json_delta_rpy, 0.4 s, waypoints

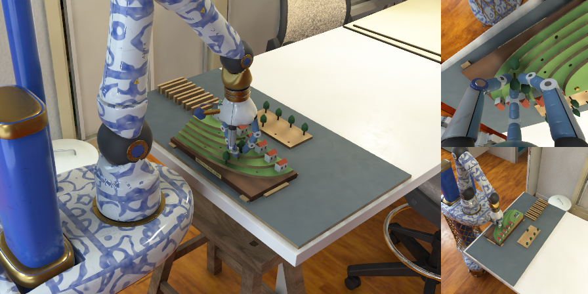R 362 -22 77, 8 -1 -100, 86 50 6, 14, tips 0 -14 147, 13 8 147, -14 8 147. Base. Camera -459 -866 864, 56 62 -55, 76 -65 4

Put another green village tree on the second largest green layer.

{"arm": {"position": {"x": 1.3, "y": -0.7, "z": -6.5}, "rotation": {"roll": 0.0, "pitch": -0.4, "yaw": 0.0}, "grip": 0.00, "thumb": {"thumb_x": 0.0, "thumb_y": 4.1, "thumb_z": -2.1}, "index": {"index_x": -4.4, "index_y": -2.5, "index_z": -2.1}, "middle": {"middle_x": 5.1, "middle_y": -2.3, "middle_z": -2.0}}, "base": {"forward": 0.0, "left": -0.2, "turn_left": 0.0}}
